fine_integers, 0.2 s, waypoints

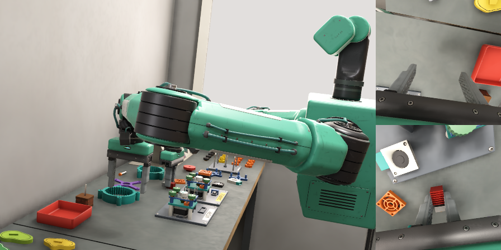R 590 -301 18, 0 0 -100, 14 99 0, 21. L 578 161 129, 0 0 -100, 100 0 0, 80. Base. Camera 155 1282 493, 24 -96 -15, -96 -25 10
59022,-30070,1810,2147,31325,35,2093,57778,16118,12855,22205,22190,70,8005,0,0,0

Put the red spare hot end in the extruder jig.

59052,-30023,1805,2148,31334,41,1492,57773,16104,12860,22200,22184,53,8005,-1,1,-1
